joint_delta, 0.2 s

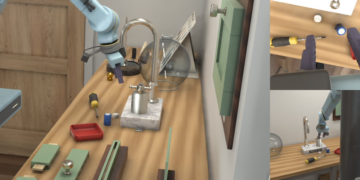R joints 5 26 9 105 -5 39 -33, 589 37 998, 25 13 -96, 36 -93 -3, 46. Torso joints 509. Base. Camera 791 -1356 1415, -9 94 -32, 99 12 6

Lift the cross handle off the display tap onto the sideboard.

R614535597444512534278500 B500500500
